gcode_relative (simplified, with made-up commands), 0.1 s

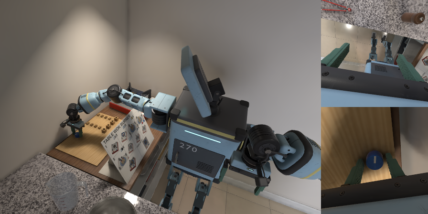R 92 -827 909, 0 0 -100, 1 -100 0, 51. L 326 166 1286, 0 0 -100, 0 -100 0, 110. Base. Camera 806 6 1825, -80 -27 -54, -38 92 10

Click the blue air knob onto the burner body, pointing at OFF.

T1 G91 G1 X0.0 Y0.0 Z0.0 A0.0 B0.0 C0.0 S11.1
